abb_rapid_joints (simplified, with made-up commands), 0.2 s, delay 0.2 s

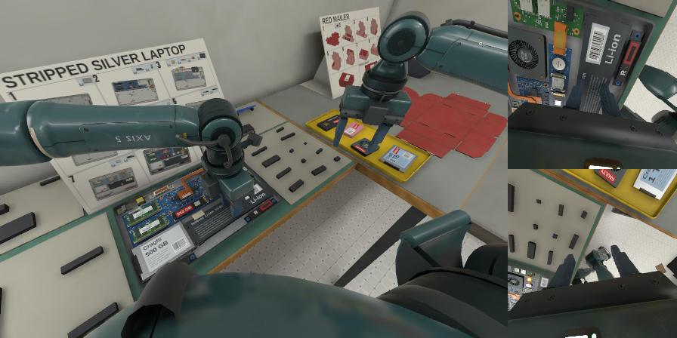R joints 116 80 -105 116 100 -98 72, 367 -367 114, 0 1 -100, -58 -82 -1, 67. L joints 96 4 -98 99 -85 82 -158, 359 -65 28, 0 0 -100, -95 -31 0, 30. Torso joints 255. Base. Head -20 46. Camera 103 -26 402, 66 -24 -72, -34 -94 0
T_ROB_R: MoveAbsJ [116.4,79.8,-105.0,116.3,99.5,-97.6,71.9], v10, fine, tool0;
T_ROB_R: g_MoveTo 66.7;
T_ROB_L: MoveAbsJ [95.8,4.3,-98.0,98.6,-85.3,81.7,-158.3], v10, fine, tool0;
T_ROB_L: g_MoveTo 30.1;
Set_torso [254.9];
Set_base [0.0,0.0,0.0];
Set_head [-19.8,45.9];

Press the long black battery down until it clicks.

T_ROB_R: MoveAbsJ [116.6,79.7,-104.9,116.2,99.7,-97.8,71.8], v10, fine, tool0;
T_ROB_L: MoveAbsJ [98.5,5.6,-96.1,100.2,-82.9,83.7,-148.6], v150, fine, tool0;
T_ROB_L: g_MoveTo 30.3;
Set_base [0.0,-0.1,0.0];
